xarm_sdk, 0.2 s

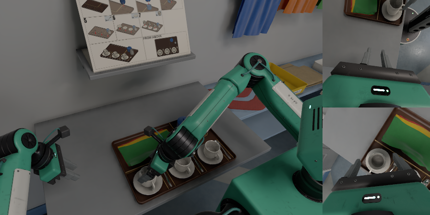R 391 254 106, 34 34 -88, 69 -73 -1, 98. L 443 487 156, 1 -49 -87, -100 0 -1, 30. Base. Camera 0 461 774, 65 -39 -65, -46 -88 8
right.set_servo_cartesian([391.2, 254.1, 105.7, -179.2, -28.7, 43.0])
right.set_gripper_position(759)
left.set_servo_cartesian([443.5, 486.8, 156.2, -179.4, -29.2, -90.1])
left.set_gripper_position(231)
base.move(0.0, 0.0, 0.0)

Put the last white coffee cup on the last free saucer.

right.set_servo_cartesian([391.0, 240.3, 130.1, -178.9, -24.5, 37.4])
right.set_gripper_position(813)
left.set_servo_cartesian([443.6, 486.9, 156.1, -179.4, -29.2, -90.1])
base.move(0.0, -0.1, 0.0)
